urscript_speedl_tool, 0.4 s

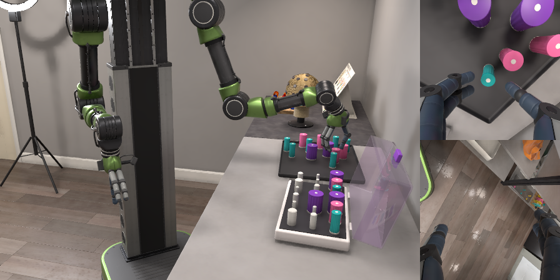R -301 603 1154, 21 87 -45, 37 -49 -79, 126, tips 0 -75 146, 12 74 147, -12 74 147. L 502 542 1482, 0 100 0, 94 0 33, 46, tips 0 32 145, 12 -31 147, -12 -31 147. Base. Camera 636, 0 33 94, 100 0 0

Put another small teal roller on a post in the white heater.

speedl(in_tool([0.000, 0.000, 0.000, 0.00, 0.00, 0.00]), a=5) # right
rq_move(0) # right
set_thumb([0.000, 0.000, 0.000]) # right
set_index([0.000, 0.000, 0.000]) # right
set_middle([0.000, 0.000, 0.000]) # right
speedl(in_tool([-0.002, -0.001, 0.060, 0.00, 0.00, 0.00]), a=5) # left
rq_move(189) # left
set_thumb([0.000, -0.009, 0.000]) # left
set_index([0.000, 0.011, 0.000]) # left
set_middle([0.000, 0.010, 0.000]) # left
set_base([0.000, 0.000, 0.000])
